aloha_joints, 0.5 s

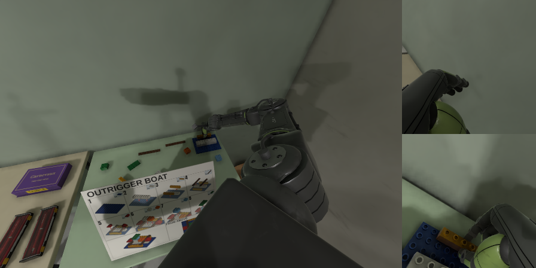R joints 46 71 -82 75 37 -30 80, 465 -557 27, 5 4 -100, 80 -60 2, 1, tips 16 37 123, 16 61 125, 7 45 62, -10 43 56, -22 42 51. L joints 61 27 -10 108 47 -86 86, 574 165 556, 41 -84 -37, -89 -45 4, 96, tips 15 12 123, 21 -106 124, 4 -106 125, -13 -107 122, -28 -104 102. Torso joints 458. Base. Head -50 46. Camera 72 -60 689, 45 -53 -72, -76 -64 0
[1.056, 0.475, -0.174, 1.885, 0.823, -1.496, 1.507, 1.00, 0.015, 0.012, 0.123, 0.021, -0.106, 0.124, 0.004, -0.106, 0.125, -0.013, -0.107, 0.122, -0.028, -0.104, 0.102, 0.796, 1.248, -1.436, 1.312, 0.644, -0.516, 1.397, 0.01, 0.016, 0.037, 0.123, 0.016, 0.061, 0.125, 0.007, 0.045, 0.062, -0.010, 0.043, 0.056, -0.022, 0.042, 0.051, 0.458, 0.000, 0.000, 0.000, -0.870, 0.801]

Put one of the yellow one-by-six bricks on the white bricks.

[1.056, 0.476, -0.172, 1.890, 0.824, -1.499, 1.509, 1.00, 0.015, 0.012, 0.123, 0.021, -0.106, 0.124, 0.004, -0.106, 0.125, -0.013, -0.107, 0.122, -0.028, -0.104, 0.102, 0.805, 1.274, -1.432, 1.356, 0.664, -0.542, 1.379, 0.26, 0.015, 0.017, 0.124, 0.015, 0.077, 0.125, 0.007, 0.044, 0.069, -0.010, 0.040, 0.059, -0.021, 0.040, 0.056, 0.458, 0.000, 0.000, 0.000, -0.869, 0.801]
